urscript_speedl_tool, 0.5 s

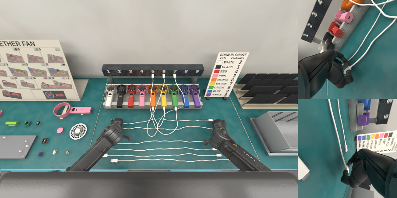R 418 675 247, 68 73 2, -3 -1 100, 5, tips 15 26 90, 15 50 92, 5 37 56, -8 34 51, -18 33 45. L -175 686 255, -21 98 1, -4 0 -100, 1, tips 14 -29 90, 18 -49 91, 6 -37 57, -8 -34 51, -17 -33 46. Base. Head 0 56. Camera 696, 0 83 56, 100 0 0

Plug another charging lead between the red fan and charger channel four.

speedl(in_tool([0.002, -0.102, -0.104, -0.36, -0.01, -0.38]), a=5) # right
rq_move(255) # right
set_thumb([0.003, 0.015, -0.009]) # right
set_index([0.004, -0.012, -0.009]) # right
set_middle([0.000, 0.002, -0.007]) # right
set_ring([0.000, 0.002, -0.005]) # right
set_little([-0.001, 0.002, -0.002]) # right
speedl(in_tool([0.009, 0.070, -0.040, 0.09, -0.01, 0.42]), a=5) # left
rq_move(255) # left
set_thumb([0.002, 0.000, 0.000]) # left
set_index([0.000, 0.000, 0.000]) # left
set_middle([0.000, -0.002, -0.004]) # left
set_ring([0.000, 0.000, -0.006]) # left
set_little([-0.001, 0.001, -0.004]) # left
set_base([0.000, 0.000, 0.000])
set_head([0.00, 0.00])
